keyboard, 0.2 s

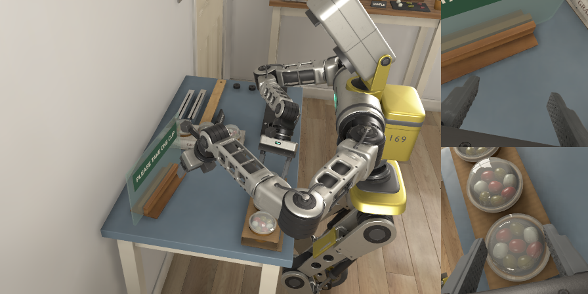R 169 838 959, -23 80 -55, -93 0 38, 65. L -65 774 920, -30 85 44, 83 0 56, 78. Base. Camera 909, 1 60 80, 100 -2 0

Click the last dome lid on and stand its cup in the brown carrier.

R> s1 z13
